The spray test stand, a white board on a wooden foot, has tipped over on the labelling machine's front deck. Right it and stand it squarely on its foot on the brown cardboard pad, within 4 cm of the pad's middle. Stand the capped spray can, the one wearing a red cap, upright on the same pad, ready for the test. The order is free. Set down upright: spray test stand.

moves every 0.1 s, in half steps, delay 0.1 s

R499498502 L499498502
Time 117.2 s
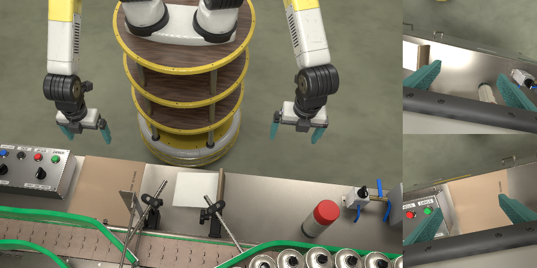C561 R409761390500600500599500489110e420643463 L565742381500600500599500488110e545641461

R508502502497504498500 L500502500498500499500
R520506502492508498500 L505506496496498500500
R539510500487514495500 L508512491492496498500
R558518500484522493500 L511520486489494496500
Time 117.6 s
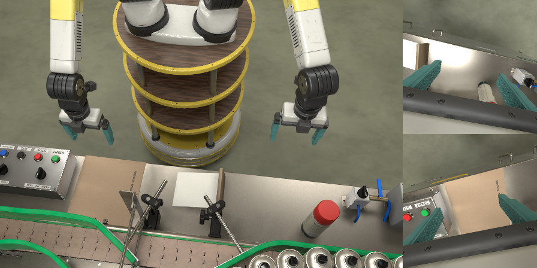C561 R414762390502600494598497482110e421641465 L566743379501600497599499490110e545641461

R566522499480526490500 L514526480484492495500
R570520500477526488500 L519528476481492496500
R572520501478526487500 L520530475480490495500
R573522499480528486500 L518530474480490495500
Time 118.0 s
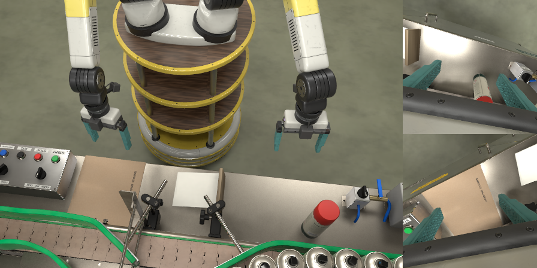C561 R431768390508597476591483462110e425638467 L571751373506598482600494498110e546641460

R571522498480528486500 L517528475479492497500
R572522501481526484500 L518526478477492496500
R572520501482526483500 L517524480477492496500
R572520501483526481500 L513522478478494498500
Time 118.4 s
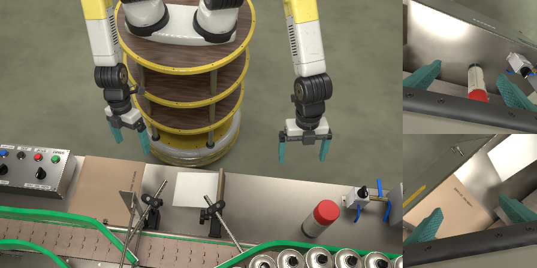C561 R446772389512592462580468449110e430638466 L574757368509595469600492504110e547642460

R572520501485526477500 L513520478478494498500
R569520501487524476500 L511520481478494498500
R567520500485522475500 L511520481478494498500
R569518501485522475500 L513518482478494498500
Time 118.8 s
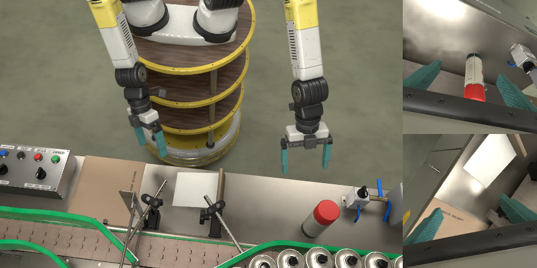C561 R461777389519584450562450440110e426643461 L577762363512588454599492510110e550644459

R567518500486520473500 L510516483477494500500
R566516502485518470500 L512516484477496500500
R564516501485518470500 L510514483478496498500
R563516500485516470500 L509514485478496498500
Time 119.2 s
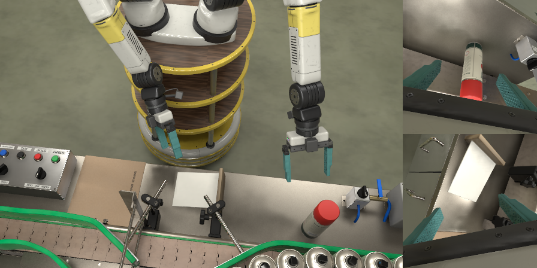C561 R478782389528572436537431438110e420654451 L580766358515578439599494516110e554647457

R561514499482514471500 L509514485475496499500
R560512501481512470500e493584445 L511514486475496499500
R558512500481512470500e499590446 L511512486478496498500
R557512501481512470500 L509512485478498498500
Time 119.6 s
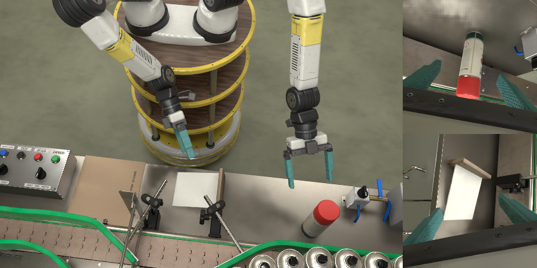C561 R490785388535557426516418445110e419672439 L583769355517567428598496519110e560652456

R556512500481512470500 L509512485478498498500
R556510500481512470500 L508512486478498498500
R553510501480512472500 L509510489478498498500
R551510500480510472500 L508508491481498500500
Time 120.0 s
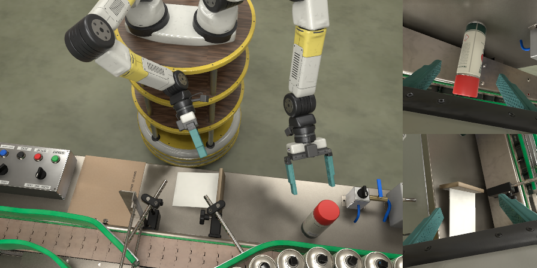C561 R503787388538537415492410457110e423695430 L585772351519554418598498522110e567660453

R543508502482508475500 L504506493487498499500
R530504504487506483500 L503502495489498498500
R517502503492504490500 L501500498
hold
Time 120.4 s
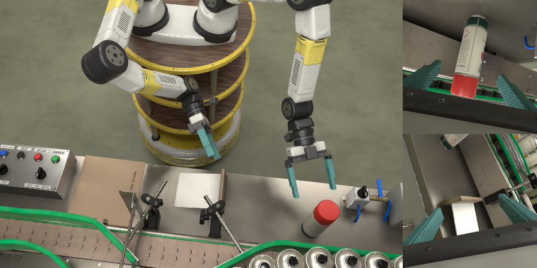C561 R510789388537524410477409467110e428710426 L586774350520547414597500523110e569664451

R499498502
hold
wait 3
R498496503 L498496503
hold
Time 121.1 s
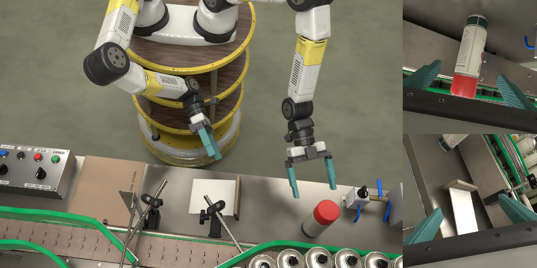C561 R510789388537523410477408467110e428710426 L586774350520547414597500523110e569664451

L498496503
hold
hold
R510500494 L500502496
R525500485 L502506485
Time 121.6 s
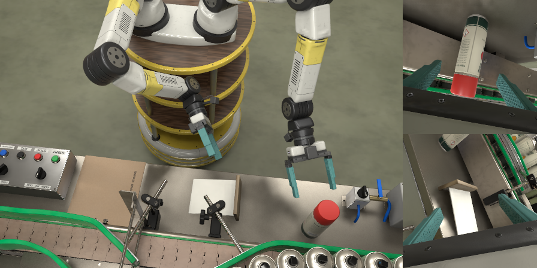C561 R511789387537523410477408467110e429710426 L586774349520547414597500523110e569664451

R546502474501500498500 L504514474497500501500
R556506464 L507518465
R545516455 L509524457
R526522448 L509526450
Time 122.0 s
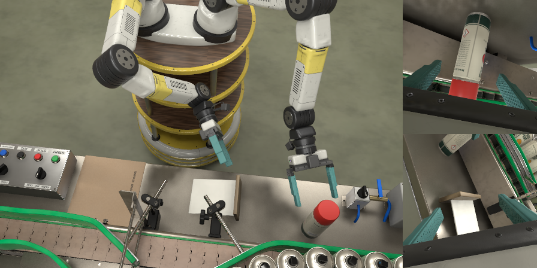C561 R522791379537523410477409467110e436713426 L588778341520546414597500523110e570671446

R508522451 L508524451
R496516456 L509522457
R493508461 L508516467
R494502466 L505512475
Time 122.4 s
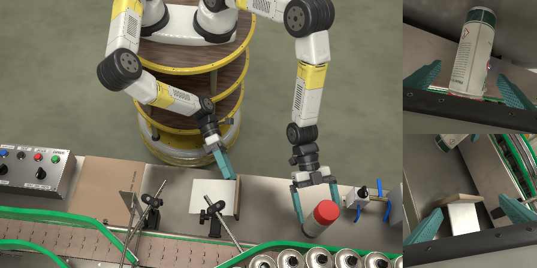C561 R523795368538523410477409467110e437716426 L590784331520547414597500523110e570680441

R493498473 L504508481
R494498478 L502506485
R497498486 L500502493
hold
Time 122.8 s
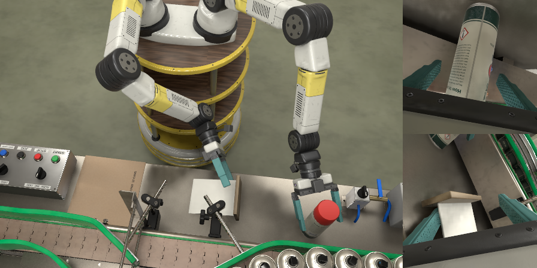C561 R522795363538523410477409466110e436715426 L591786327520547414597500523110e570684439

hold
R500496504500500500460 L499496502500498500460
R499498502500500500460 L499498502500498500460
R499498502498500499460 L498498503500500500460
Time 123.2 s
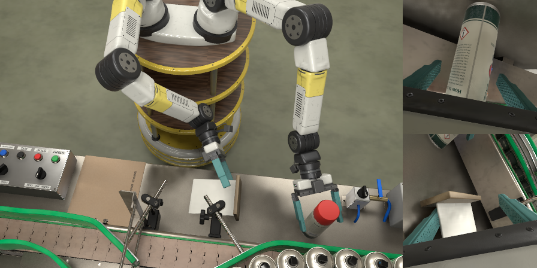C561 R522795363538524410477409466110e436715426 L591786327521547414597500524104e569683439

L498498503500500500460
R499498502500500500500 L499496502498500499460
R499498502500500500460 L499496502498500499460
R499496502500500500460 L499498502500500500460
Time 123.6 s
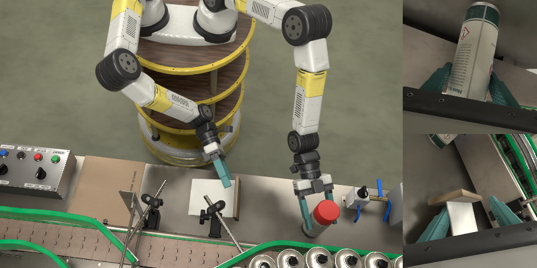C561 R522795363538523410477409467070e436716426 L591786327521546414597500523065e569684439

R498498503500500500460 L499498502500500500490
R499498502500500500460 L498498503500500500490
R499498502500500500460 L498498503500500500490
hold
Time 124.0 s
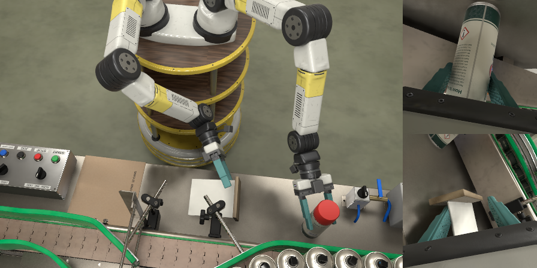C561 R522795363538523410477409467070e436716426 L591786327521546414597500523065e569683439

hold
R499498502500500500460
R499498502500500500460
R499498502500500500476
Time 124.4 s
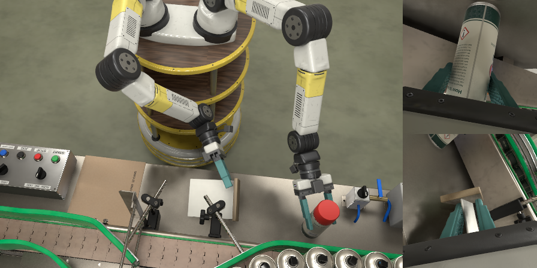C561 R522795363538523410477409466003e436715426 L591786327521546414597500523065e569683439

hold
R498496503 L498496503
R496494511499500506500 L500488504
R493490519497498512500 L499480509
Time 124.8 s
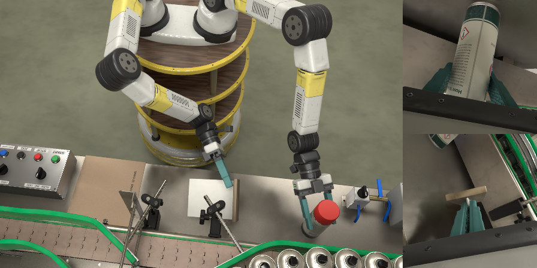C561 R522795364537524410479408466003e436714426 L591786328521546414597500523065e569683439

R493484531498496520500 L497468521
R490480541497496528500 L495466536
R487476546498496531500 L495468544
R488478544498496531500 L495474544
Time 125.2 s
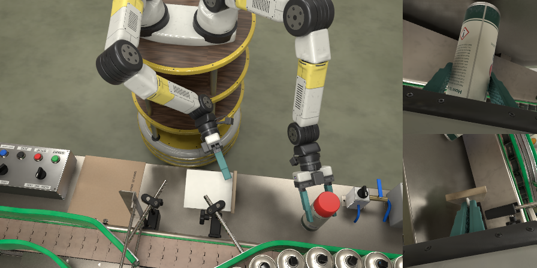C561 R520791372535530411498405467003e439704426 L591780334521546414597500524065e569675443

R490484533499496525500 L495482536
R494488522498498515500 L497486524
R496492511498500508500 L497492512
hold
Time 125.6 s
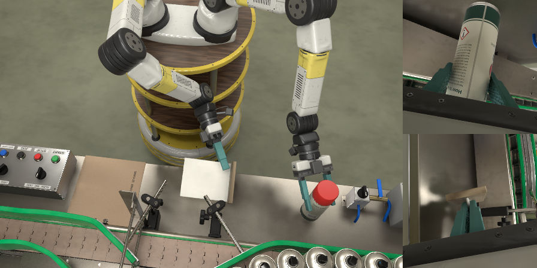C561 R518789377532534411511406468003e442698428 L590777340521546414597500523065e570671446

hold
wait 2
R481500505499498506500 L484496511500502500500
R461500507498498515500 L469496521500506500500
R436500511498496522500 L448494529500508500500
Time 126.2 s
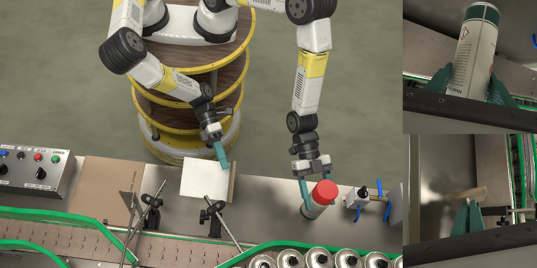C561 R514789378531535412517406469003e441696428 L587777342519546413598500521065e569670447

R414502512498496531500 L431498538500510500500
R404502513497496536500 L416496539498512499500
R402502512497496536500 L411498536500514500500
R401502511497496536500 L408498529500514500500e484492495
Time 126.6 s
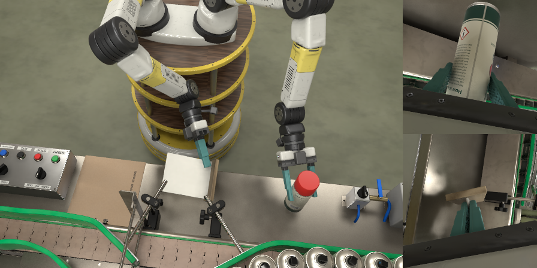C561 R497790380526540412538412471003e435686431 L572778349512546412599500514065e566666447

R400502512497494536500 L406496525500514500500e482494492
R401502513497496536500 L405498523500512500500e476496486
R400502512497496536500 L404498517500512500500
R401502511497496536500 L404498517500514500500
